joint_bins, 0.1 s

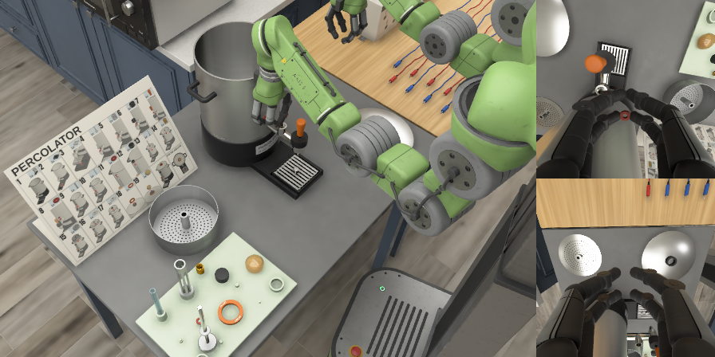R joints 23 -9 88 31 123 144 -65, 494 -370 269, 0 0 -100, -97 26 0, 12, tips 19 -14 146, 18 14 147, -18 14 147, -18 -14 146. L joints -25 11 62 37 56 -144 -15, 536 -15 246, -1 1 -100, 11 99 1, 0, tips 19 7 146, 18 -7 146, -18 -14 146, -18 14 146. Torso joints 821. Base. Camera 137 813 1256, 26 -53 -81, -89 -45 1

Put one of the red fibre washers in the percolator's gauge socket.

128 128 128 128 128 128 128 24 128 128 128 128 128 128 128 128 128 128 128 128 123 128 121 130 123 135 123 0 128 128 128 128 128 128 128 128 128 128 128 128 128 128 128 128
